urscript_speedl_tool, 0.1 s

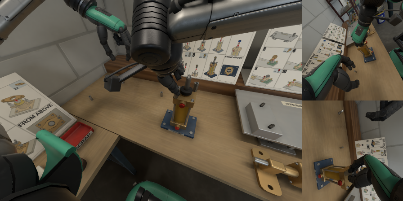R 66 213 254, 50 87 2, -17 7 98, 6, tips 16 36 124, 25 56 124, 8 58 125, -10 40 60, -21 40 55. L -118 134 362, 1 100 0, -100 1 6, 40, tips 15 -20 125, 23 -74 125, 6 -75 126, -10 -41 66, -22 -39 60. Base. Head 24 36. Camera 1256, -5 71 71, 100 7 0

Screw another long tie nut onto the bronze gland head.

speedl(in_tool([-0.003, 0.003, -0.002, 1.05, 0.14, 1.75]), a=5) # right
rq_move(255) # right
set_thumb([0.000, 0.000, 0.000]) # right
set_index([0.000, 0.000, 0.000]) # right
set_middle([0.000, 0.000, 0.000]) # right
set_ring([0.000, 0.009, -0.017]) # right
set_little([0.000, 0.000, 0.000]) # right
speedl(in_tool([0.000, 0.000, 0.000, 0.00, 0.00, 0.00]), a=5) # left
rq_move(149) # left
set_thumb([0.000, 0.000, 0.000]) # left
set_index([0.000, 0.000, 0.000]) # left
set_middle([0.000, 0.000, 0.000]) # left
set_ring([0.000, 0.000, 0.000]) # left
set_little([0.000, 0.000, 0.000]) # left
set_base([0.000, 0.000, 0.00])
set_head([0.00, 0.00])
